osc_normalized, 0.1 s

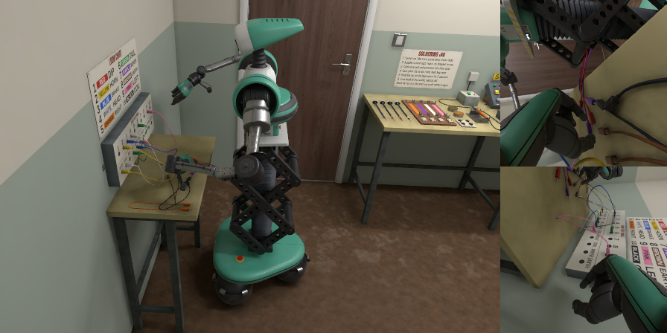R 480 -297 979, 75 0 -66, 0 100 1, 11, tips 15 29 124, 15 65 125, 6 44 74, -10 40 66, -22 39 60. L 357 185 844, 46 -59 -66, 78 62 0, 13, tips 16 -27 124, 15 -67 126, 6 -43 74, -10 -41 66, -21 -39 60. Base. Camera 35 1625 1768, 1 -85 -52, -100 -3 4

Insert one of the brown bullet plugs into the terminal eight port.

[0.000, 0.000, 0.000, 0.000, 0.000, 0.000, 0.79, 0.000, 0.000, 0.000, 0.000, 0.000, 0.000, 0.000, 0.000, 0.000, 0.000, 0.000, 0.000, 0.000, 0.000, 0.000, 0.017, -0.008, -0.016, 0.000, 0.000, 0.000, 0.73, 0.000, 0.000, 0.000, 0.000, 0.000, 0.000, 0.000, 0.000, 0.000, 0.000, 0.000, 0.000, 0.000, 0.000, 0.000, 0.000, 0.000, 0.000]
